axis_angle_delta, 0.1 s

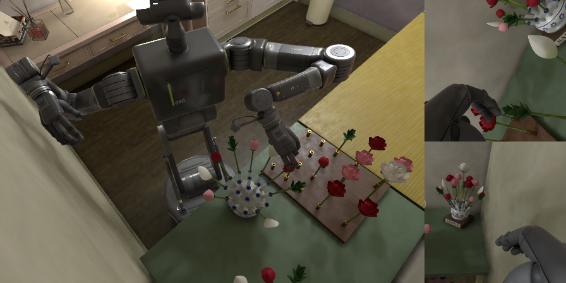R 93 -376 419, 26 44 -86, 96 -10 25, 96, tips 15 -12 123, 21 106 124, 4 106 125, -13 107 122, -28 104 102. L 394 214 308, 15 35 -93, -99 0 -16, 51, tips 15 -14 124, 24 -80 125, 7 -80 125, -10 -40 66, -22 -39 59. Base. Camera 734 -155 1092, -53 18 -83, 37 93 -3

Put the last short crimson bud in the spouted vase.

right position: 0.0 0.0 0.0
left position: 0.2 4.0 -1.1; rotation: -0.24 -0.24 0.94 9.6; thumb: 0.0 -0.1 0.0; index: 0.0 0.0 0.0; middle: 0.0 0.0 0.0; ring: 0.0 0.0 0.0; little: 0.0 0.0 0.0
